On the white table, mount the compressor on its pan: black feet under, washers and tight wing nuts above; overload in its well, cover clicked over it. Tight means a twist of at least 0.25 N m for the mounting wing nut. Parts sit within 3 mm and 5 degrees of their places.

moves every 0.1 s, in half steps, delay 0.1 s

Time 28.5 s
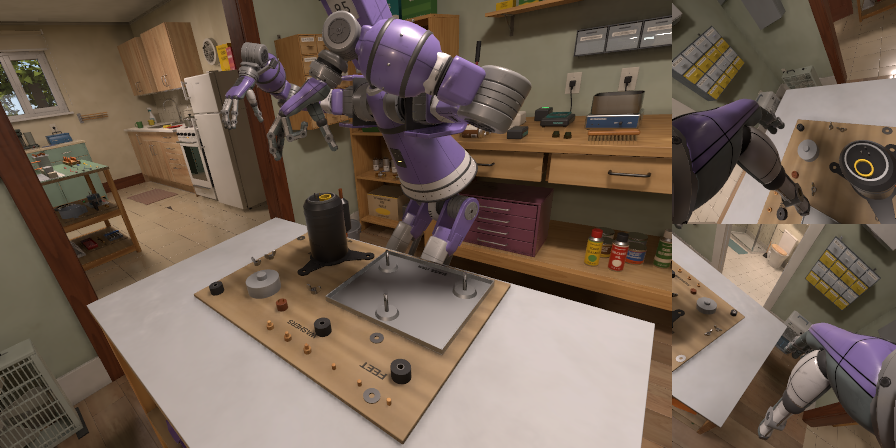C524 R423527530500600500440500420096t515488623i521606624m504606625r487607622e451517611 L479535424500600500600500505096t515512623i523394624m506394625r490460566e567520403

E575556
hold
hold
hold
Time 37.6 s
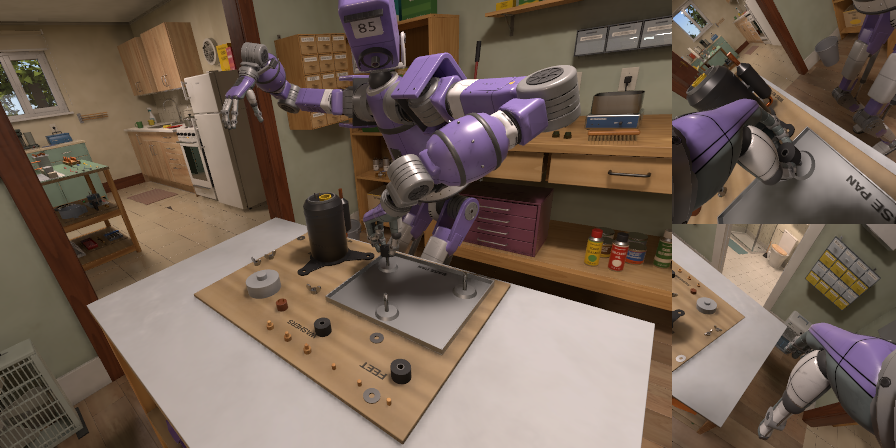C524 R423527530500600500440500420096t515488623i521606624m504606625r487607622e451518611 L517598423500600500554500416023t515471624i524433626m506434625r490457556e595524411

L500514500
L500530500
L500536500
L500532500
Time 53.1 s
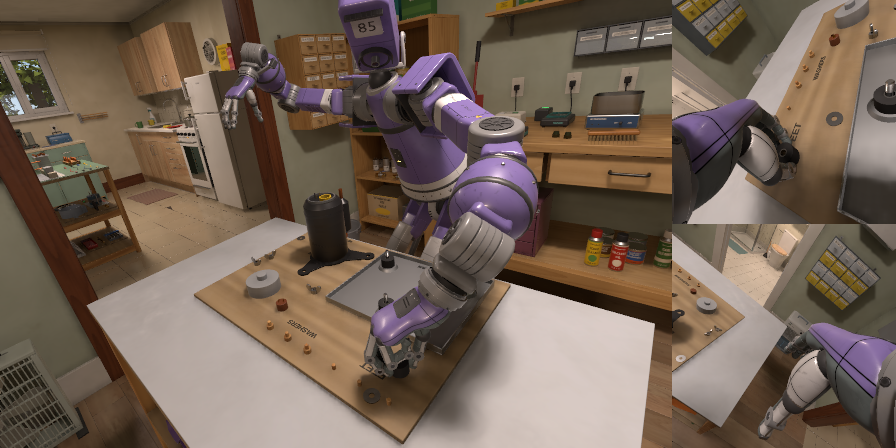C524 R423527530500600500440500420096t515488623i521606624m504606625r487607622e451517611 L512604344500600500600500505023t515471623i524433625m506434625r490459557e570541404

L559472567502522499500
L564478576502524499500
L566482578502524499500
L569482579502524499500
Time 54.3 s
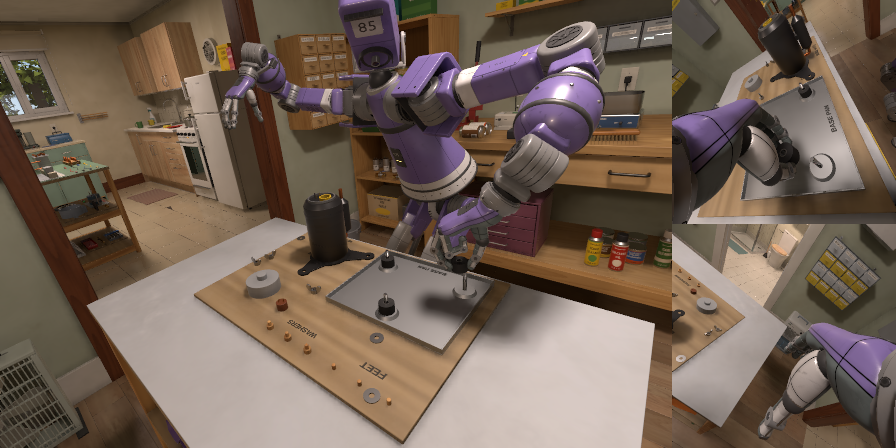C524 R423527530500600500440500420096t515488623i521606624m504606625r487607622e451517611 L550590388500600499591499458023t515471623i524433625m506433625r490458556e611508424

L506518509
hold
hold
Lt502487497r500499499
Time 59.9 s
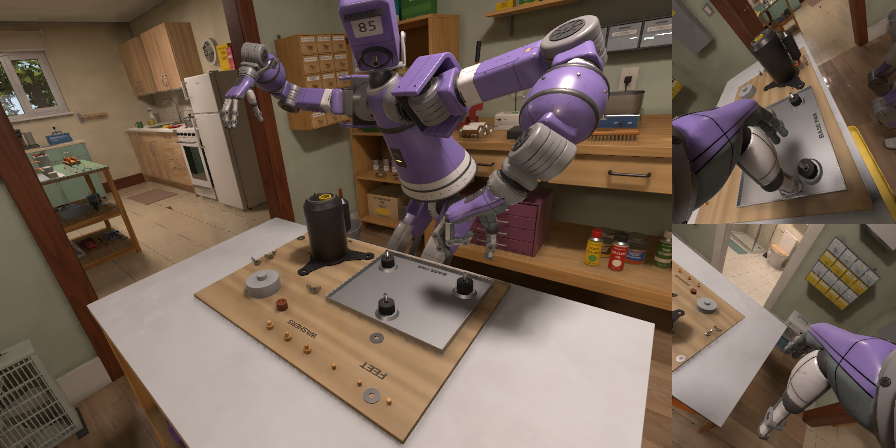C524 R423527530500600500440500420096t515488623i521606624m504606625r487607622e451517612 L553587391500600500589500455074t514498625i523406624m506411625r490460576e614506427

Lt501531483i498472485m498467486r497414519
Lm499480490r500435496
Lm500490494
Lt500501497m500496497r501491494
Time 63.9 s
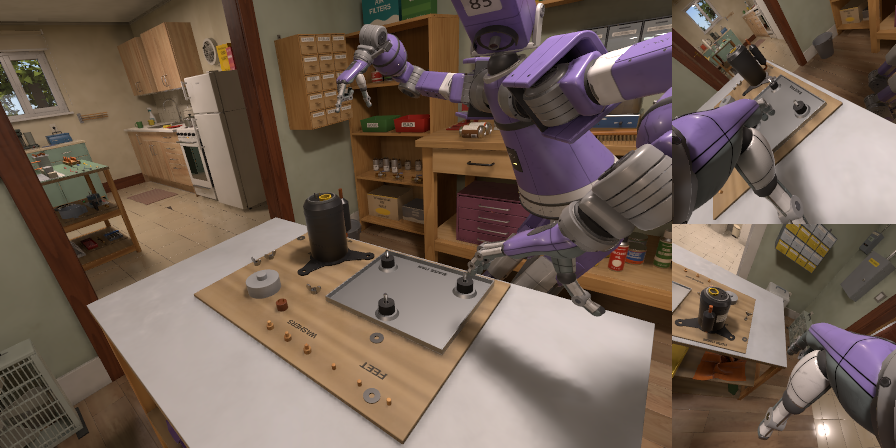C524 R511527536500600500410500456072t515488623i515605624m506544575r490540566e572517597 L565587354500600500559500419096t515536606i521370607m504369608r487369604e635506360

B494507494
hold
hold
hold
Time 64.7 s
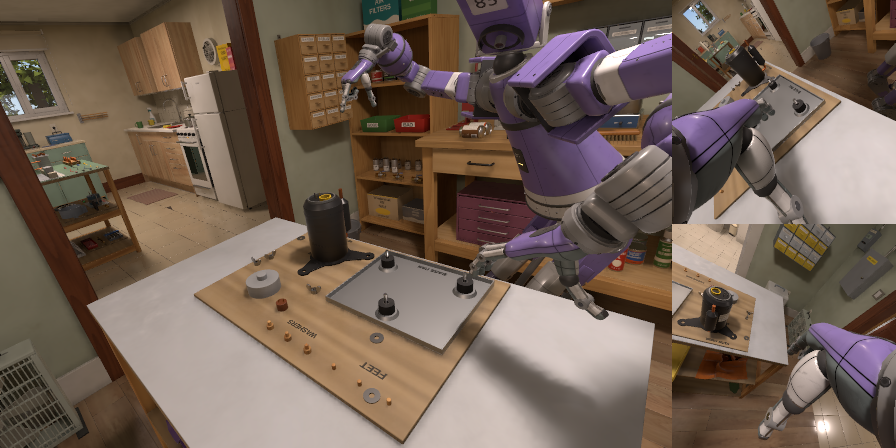C524 R514527536500600500410500457072t515488623i515605624m506544575r490540566e577517595 L565587352500600500558500418096t515536606i521370607m504369608r487369604e635506356

hold
hold
R495518480492510497500t500502501i500492502 L479498519505494493500t500498502i500503502m500503502r500502502
R490538463486520494500t500507502i500487502 L454496539511486485500t500493508i500508507m500508507r500508507
R485552451480526494500t500512501i500484501 L437496553515482481500t500489510i500510508m500509508r500509508
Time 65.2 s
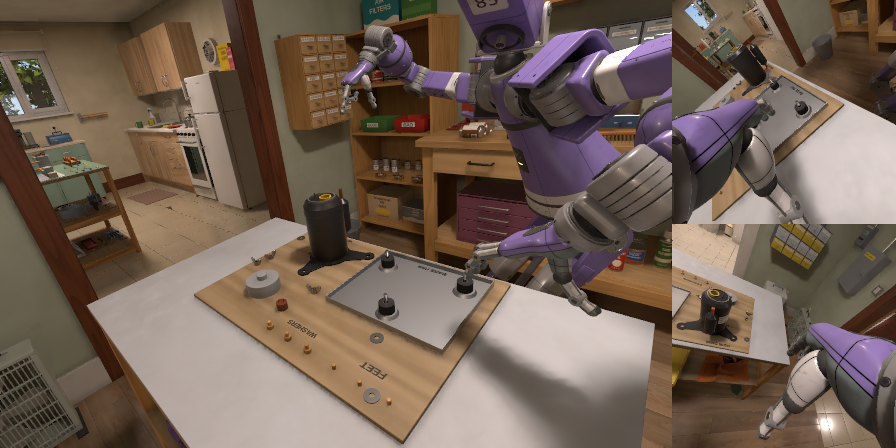C524 R514529533501600496408500462069t515489623i515601625m506544575r490540566e577518595 L562587355503600503560500420096t515535607i521372608m504371609r487370605e634506356

R484556447478528493500t500513501i500488500 L431496558518478481500t500491506i500504502m500502500r500505504
R487556444476528495500i500489500 L429494562519478480500t500502498i500502501m500502501
R488556443476530495500i500488500 L428494563522478480500t500502499i500503503m500504504r500504503
R488558446475530496500t500504498i500488500 L429496562521476481500t500501500i500502503m500503504
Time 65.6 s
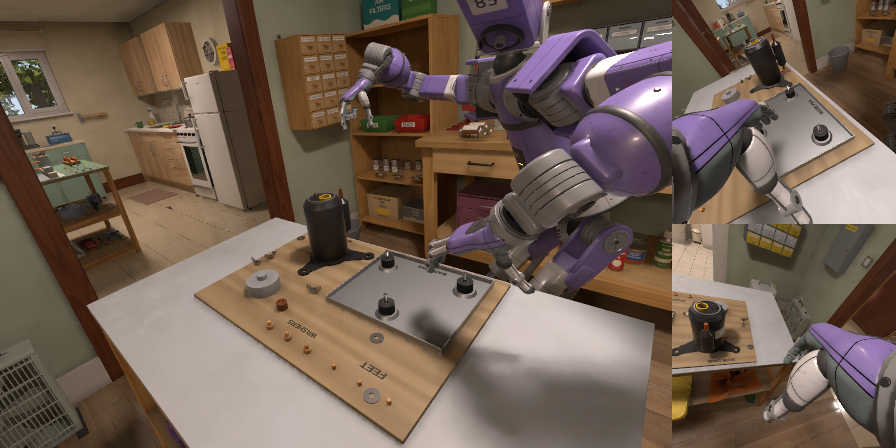C524 R511541521504598480402500482045t515503626i515583626m506544575r490540566e573522593 L548585369517597517572500430096t515528613i521378613m504377614r487377611e623511352

R488556446476528498500t500508499i500490500 L431496561522476483500t500498502i500503503m500504503
R488558446476528500500t500510500i500495500 L429494562523476484500t500497502i500502501
R487558444476530500500t500511500i500497500e475524482 L429494562523478484500t500495503i500505502m500503501
R488558443476530500500t500511500 L429496562525478485500t501481507i500513505m500507502
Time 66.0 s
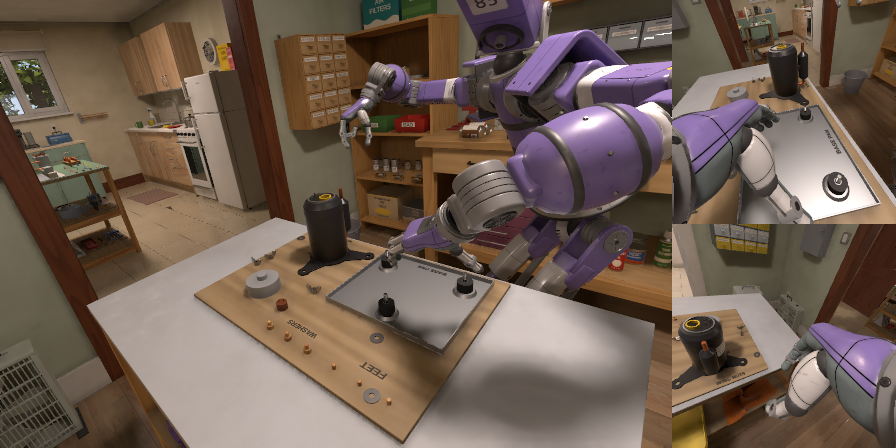C524 R508553508499593463400500503031t515512625i515573626m506544574r490540566e569527591 L533584382525590536583500444096t515526615i521382617m504381618r487381614e612521350

R490556444476530503500t500503500i500494499 L431496561526476487500t500498500i500501500m500501500
R490558444476530506500t501517497i502480495m500500498r500501498 L431496561526476487500t500504498i500495498m500498499
R490556444476530506500t500503500i500501500m500499500r501500500 L434496561525478488500
R490558444477530508500i499507501m500500501 L432496562526478490500
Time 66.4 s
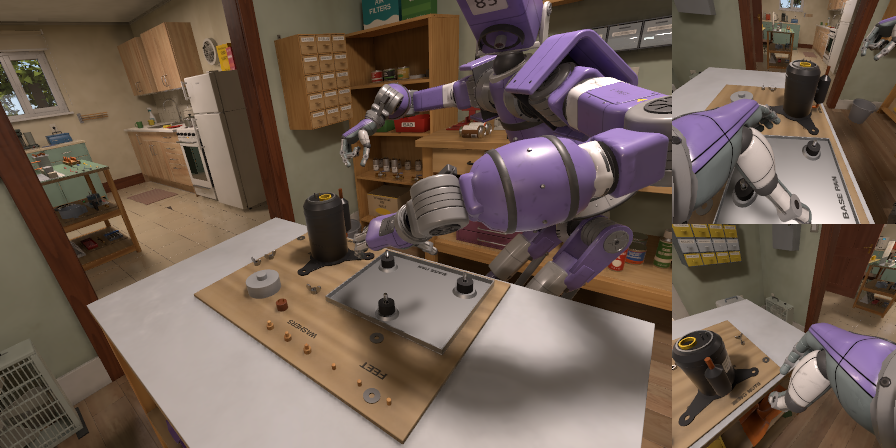C524 R505565496487585449403500524011t516526624i516560623m506544573r490540565e563535586 L518583396527578557591500458096t515522617i521384617m504383618r487381614e600533352

R491558443477530508500m500500501r500500501 L432498562527476491500
R491558443478530509500 L434498561527476491500
R490558442478530512500e476570438 L434496564529476493500
R490558442480530513500 L432498562527476494500
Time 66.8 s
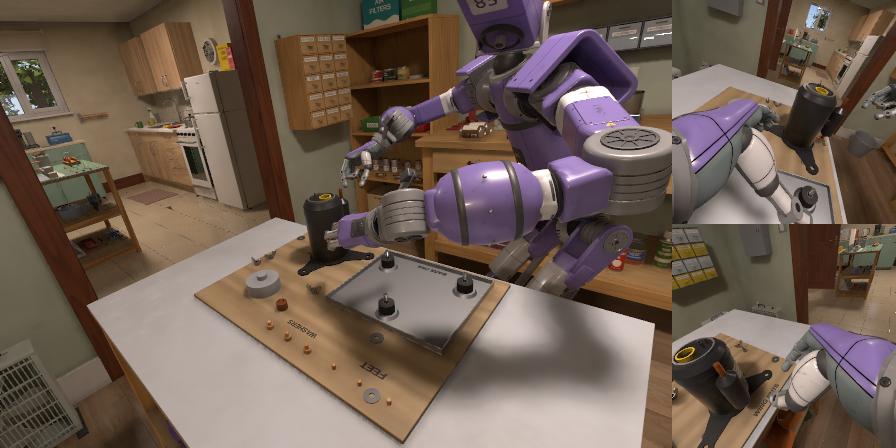C524 R503577483470574440411500545020t515522624i515571625m506544575r490540566e557549575 L504582410521563575596500474096t515524616i521382617m504382618r487381614e591542355

R488558443480530513500 L435498562528478496500e458532525
R491562443480530513500 L435498562528478496500
R492560447482526513500 L437498561527476497500
R496552466488516511500e506546451 L445498553524480500500
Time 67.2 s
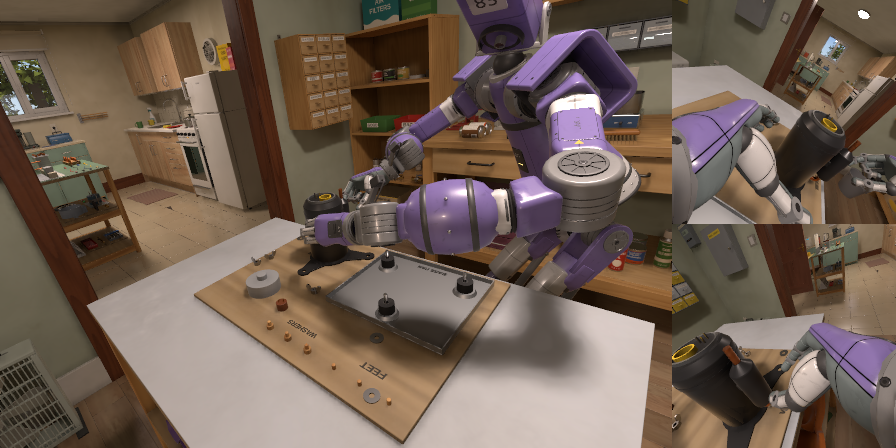C524 R500589471451561438422501563020t515522624i515571625m506544575r490540566e554566560 L489580424510545589599499490096t515524616i521382617m504382618r487381614e581550361

R499544484495508507500e508524476 L457500545520484501500
R499526496 L473500527511490500500
R500510500
L500500500
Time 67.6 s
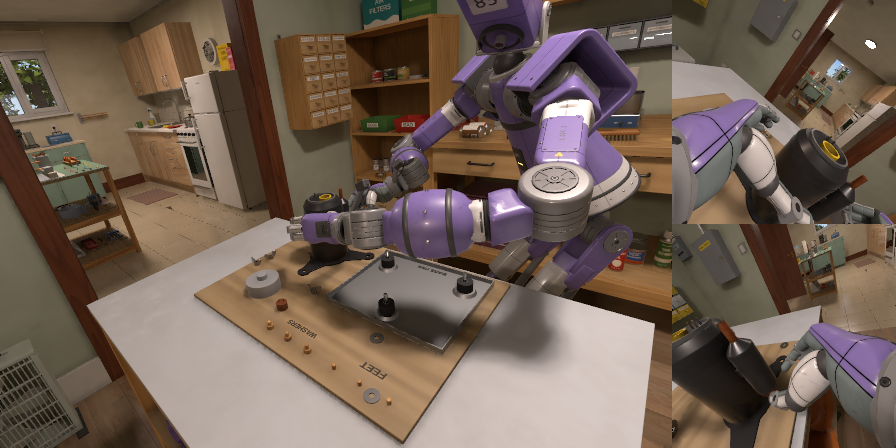C524 R499597467445557439426500567020t515522624i515571625m506544575r490540566e556572553 L481580432501534594600500499096t515524616i521382617m504382618r487381614e576556367

hold
R499500499t500501500 L500500503
R491508490 L502506514500498500500
R483518478500500497500t500502500i500498500 L504510528t500498501i500502501m500501501r500502501
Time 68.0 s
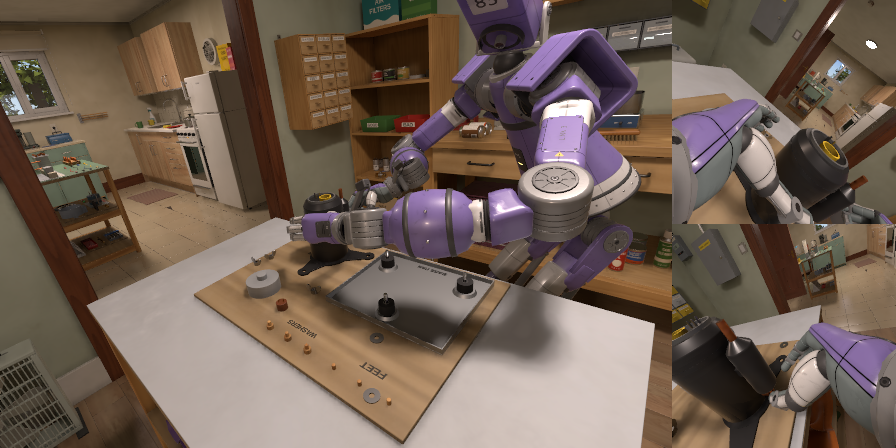C524 R499597467445557439426500567020t515522624i515571625m506544575r490540566e556573553 L481580433500534594600500499096t515524616i521382617m504382618r487381614e576556367

R477524472t500507499i501494499m500500499r500500499 L504514537t500496502m499500500
R476524473t500502500i500499500m500500499r500500499 L501516540t500488505i500507503m500503501r500503502
R477522475t500506499i500495499 L500516541t500498501i500502502m500503502
R482520481t501514497i501487497m500500497r500500498 L500514538t500493503i500504502m500503501r500503502
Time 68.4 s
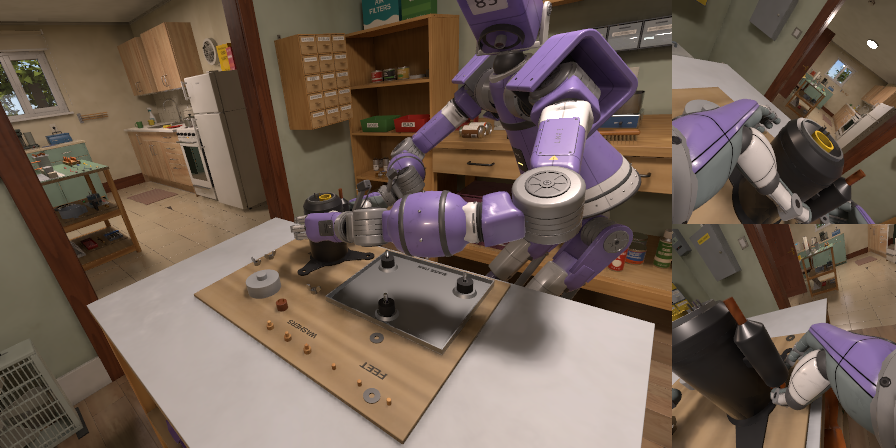C524 R494602462446558439426500567014t515527624i516568625m506543574r490540566e555574547 L481583440500534594600500500096t515517619i521387619m504384619r487384616e575558368

R489512488t500502500i500499500m500500501r500500501 L501512537t500506498i500499500m500500501r500502501
Rt499494501i499505501e496496496 L500510530t500497501i500504501m500501500
Rt499490502i499508502 L499506517t501481504i500513504m500506502
Lt500500499i500499500m500499500
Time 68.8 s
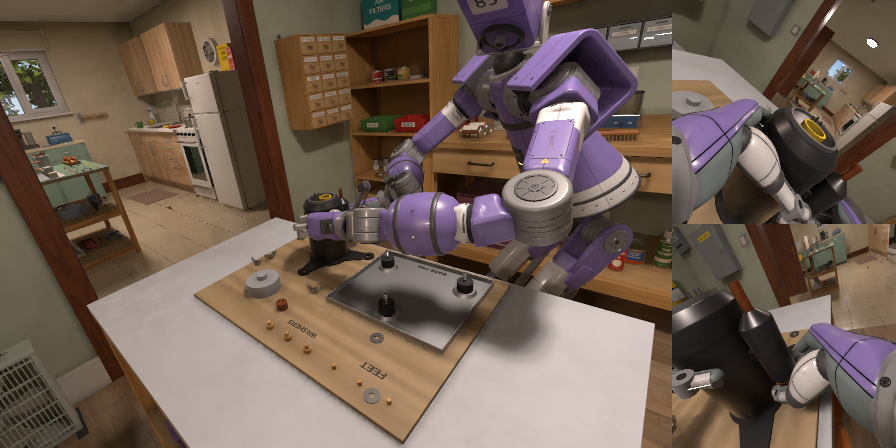C524 R492604459446558439426501567011t515529624i515566625m506543574r490540566e554575544 L481585448500534594600500500096t515516620i521389620m504386620r487386617e573559371

L500500500t500490502i500505502m500504501
Rt500505500i500498500 L500500500t500476503i500512503m500508502r500505503
Rt500507500i500495500 Lt502455501i499526505m500515503
Lt502459499i499522503
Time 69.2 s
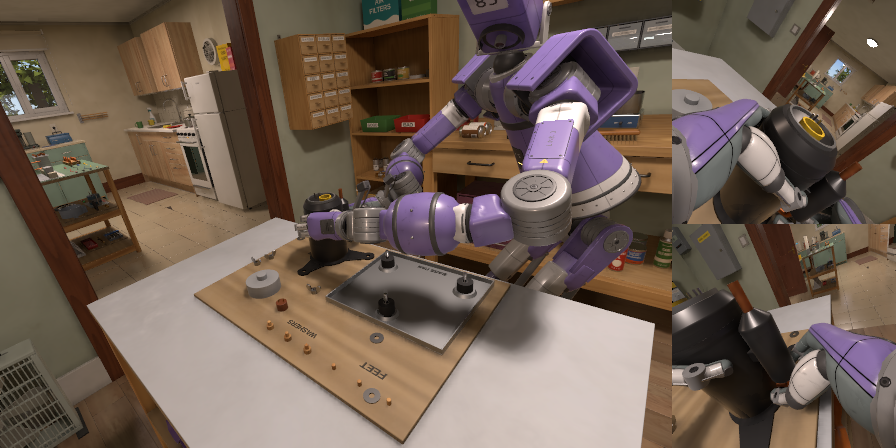C524 R492604459446558439426501567012t515528625i515567625m506544574r490540566e554575544 L482585448500534594600500500096t515505623i521396623m504393622r488388619e572560371

Rt500505500i500495500 Lt502453498i499530505m500513503r500505502
Rt500505500i500495500 Lt502449499i499534506m500517504r500510502
Rt500505500i500495500 Lm500516503r500510501
Rt500505500i500495500 Lm500514502
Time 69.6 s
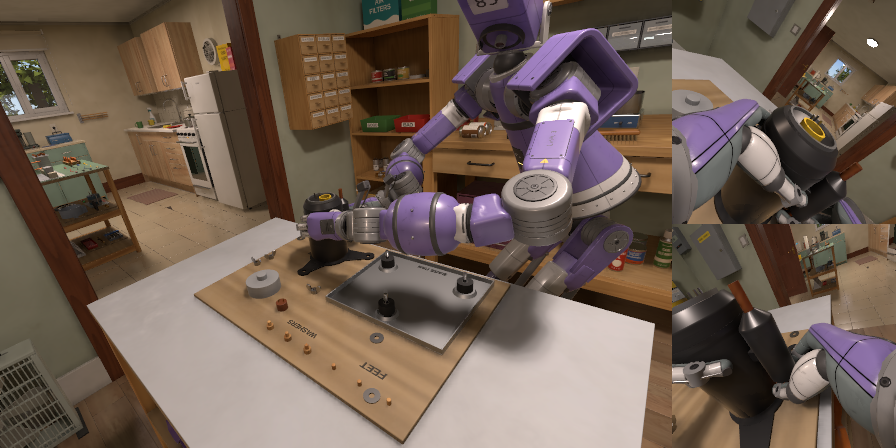C524 R492604459446558439426501567002t515535625i515561626m506544574r490540566e554575544 L481585447500534594600500500095t514506624i521395624m504398625r488397622e572559371

Rt500505500i501495500 Lm500512501r500507501
Rt500500499i500495500
Rt501509497i501491497m500500499r500500499
Rt504528488i505474487m500500497r500500497 Li499534505m500511500r500507501
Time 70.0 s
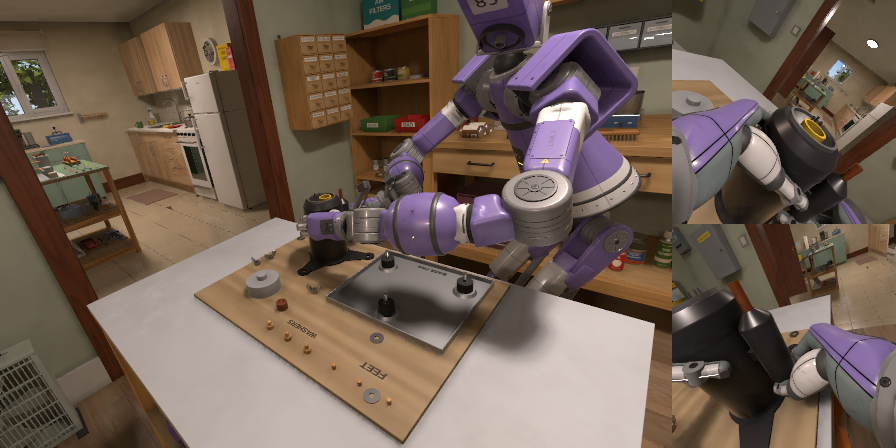C524 R492604459446558439426500567000t514537625i516557626m506544574r490540566e554575544 L481585447499534594600500501096t514508624i521394624m504398626r487399621e572559371

Rt507542476i509462474
Rt507542475i508465476m500500497r500500497
Rt505534481i506471482m500500497r500500497
R500498500500500500500t504531484i506472484m500500497
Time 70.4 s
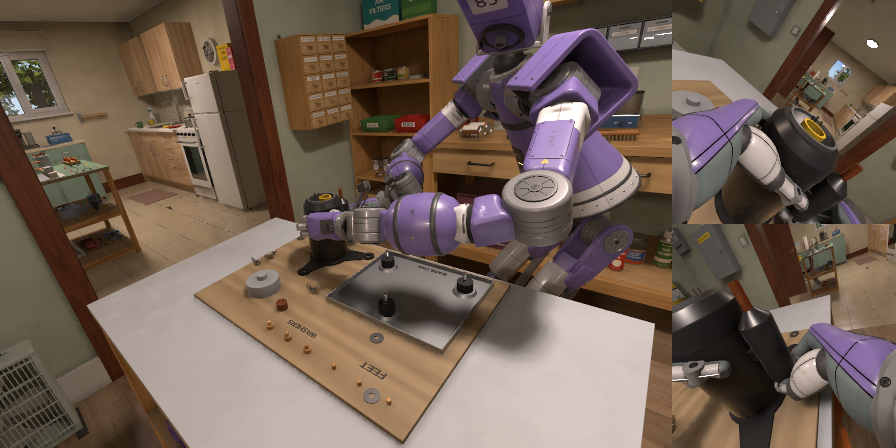C524 R492604459445558439426500567000t515541623i517552624m506544571r490540563e554575544 L481585447500534594600500500096t514508624i520394624m504398625r487398621e572559371

Rt505535480i507468480m500500497r500500497
Rt506538476i508465476m500500497
Rt507542472i509462472m500500497r500501497
Rm500500497r500501497
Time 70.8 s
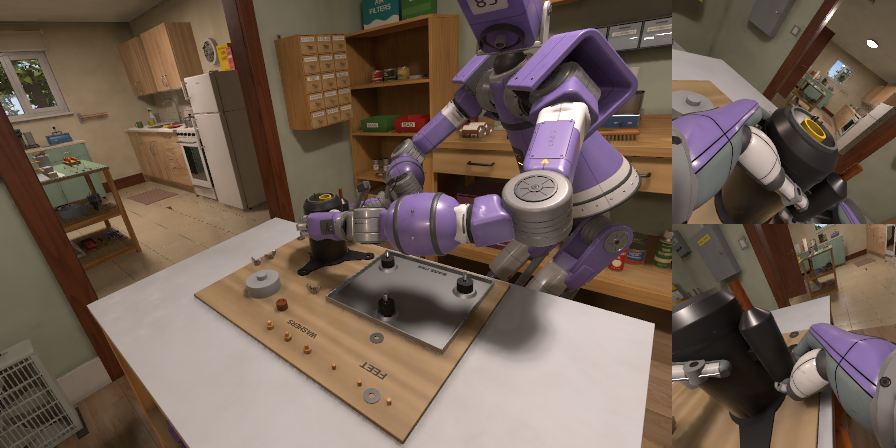C524 R492604459444557440426500568000t515542623i517553624m506544567r490541559e554575543 L481585447500534594600500500096t514508624i520394624m504398625r487399621e572560371

Rt507541473m500500497 L501500507
R496490498496498498500r500501498 L507492513497500503500
R493480495493498501500 L512480519496500504500
R492462494491498502500t507540474m500501498r500501499 L516460526494502505500t505445498i501535505r501508502
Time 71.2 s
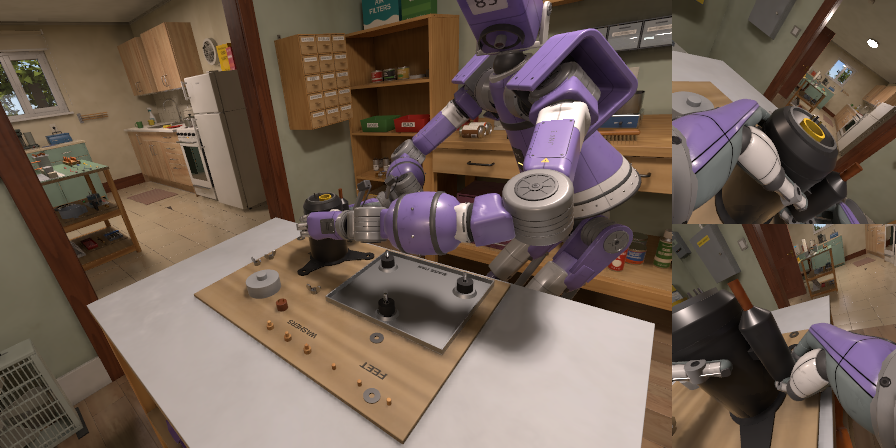C524 R492604459444556440427500568000t515543622i517553624m506544564r490542556e554575543 L481585447499535593600501501096t513508624i519393623m503398625r487398621e573559370

R489440491493496504500e483480502 L519440529494502505500t504445498m501515501e488440478
R489424488493496504500e477472502 L519426526495504507500
R493418487e476470498 L519426521i503536506m502517501r502509502
R496424487e478472496 L518436519
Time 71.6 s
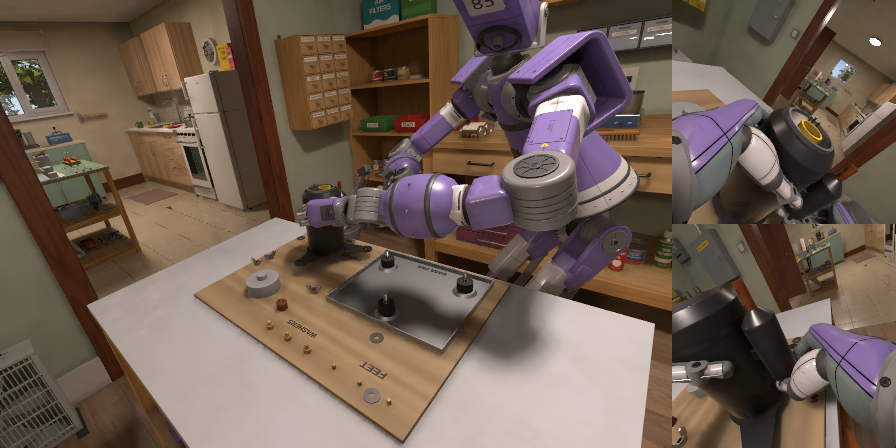C524 R491598460443554438427502569000t514543622i516554624m506545562r490543556e553574544 L482577449497538592600501503096t508505624i517392623m502395625r486395621e571550367

R493426487e478472493 L515436519
R493424487e476472492 L515436516
R494424481e477472486 L515436511
R494436467e476476473 L516448496
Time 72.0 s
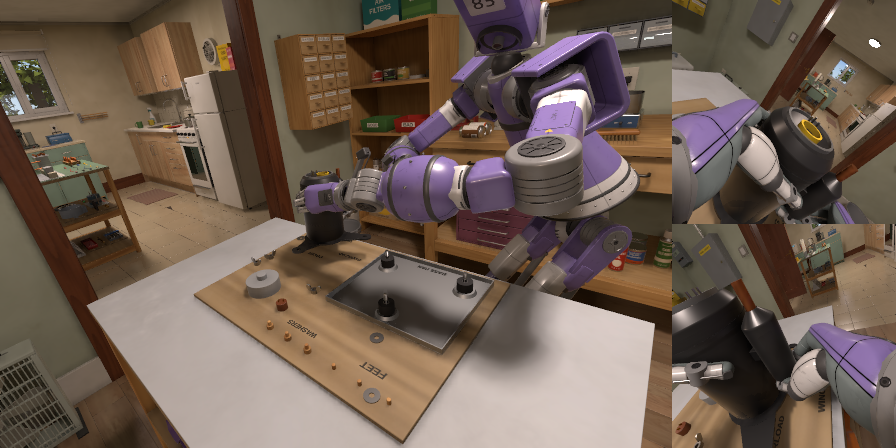C524 R491589459443554438427502569000t514543622i516554624m506545562r490543556e551571544 L482569448497538592600501503096t508505624i517392623m502395625r486395621e571543365

R492448453500494503500e476480459 L513460485
R492462453e479484459 L513474482498506504500
R493464460 L513476491
L517476506
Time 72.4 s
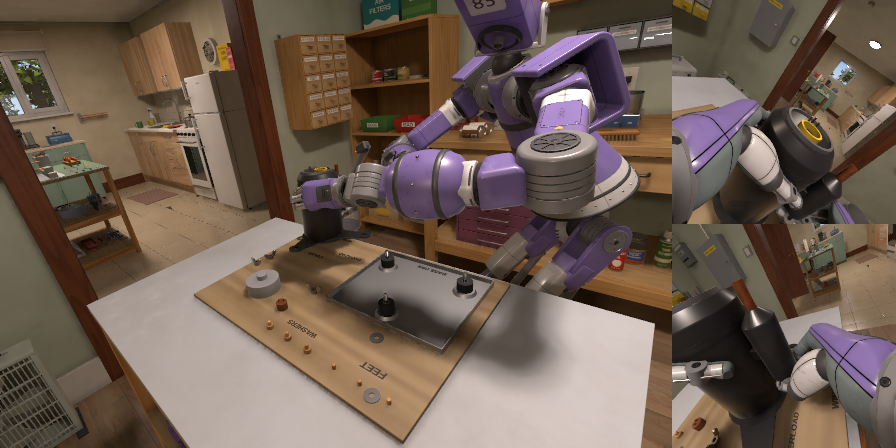C524 R491586452443554437427502568000t514543622i516554624m506545562r490543556e549570539 L482565442496538592600501503096t508505624i517392623m502395625r486395621e574542363

R496466487
hold
hold
L515478519
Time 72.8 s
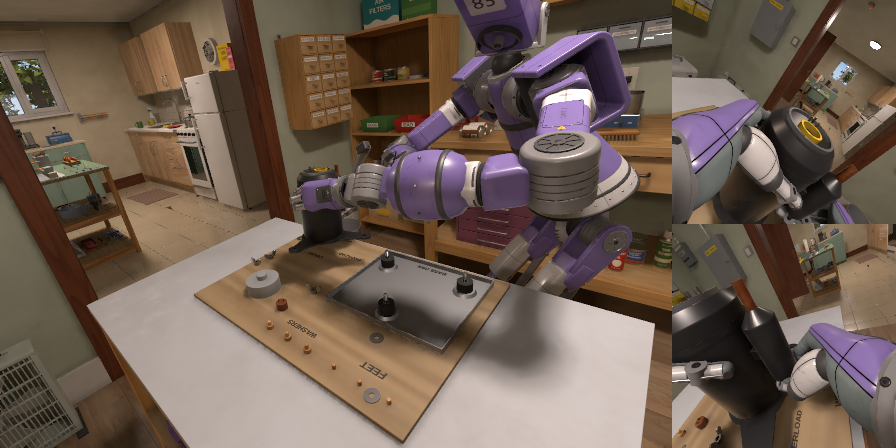C524 R491586451443554437427502568000t514543622i516554624m506545562r490543556e548570537 L482565441496538592600501503096t508505624i517392623m502395625r486395621e574542362

B497503500
B491508500
B484515500
L522476515500506506500 B477521500
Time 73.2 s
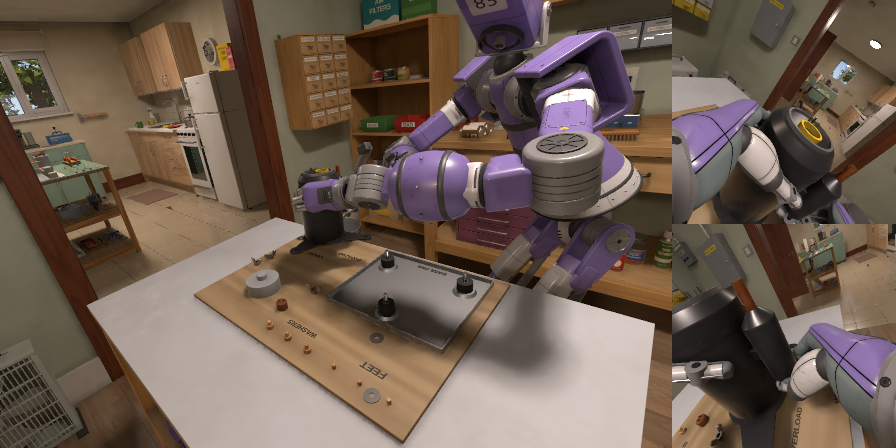C524 R492586450443554437427502568000t514544622i516554624m506545562r490543556e550570536 L483566439497538592600501503096t508505624i517391623m502395625r486395621e576543361

B472526500
B468530500
B464533500
B461536500
